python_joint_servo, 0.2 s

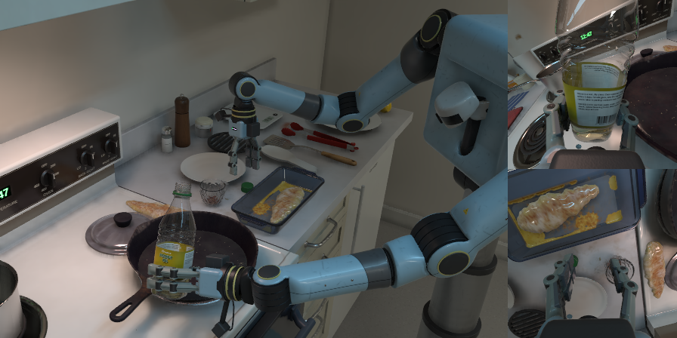R joints 20 33 90 41 -110 -119, 455 -412 103, 0 13 -99, 85 52 7, 61. L joints 35 -9 46 78 -30 -114, 725 16 125, 79 -58 -18, -60 -69 -40, 60. Torso joints 620. Camera 804 880 824, -25 -84 -47, -97 26 5
right.servo_j([0.349, 0.568, 1.571, 0.708, -1.915, -2.073])
right.gripper.move(0.061)
left.servo_j([0.605, -0.157, 0.802, 1.353, -0.518, -1.995])
left.gripper.move(0.060)
torso.move(0.620)

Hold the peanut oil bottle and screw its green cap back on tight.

right.servo_j([0.287, 0.617, 1.592, 0.659, -1.876, -2.174])
left.servo_j([0.604, -0.157, 0.805, 1.349, -0.518, -1.991])
left.gripper.move(0.054)
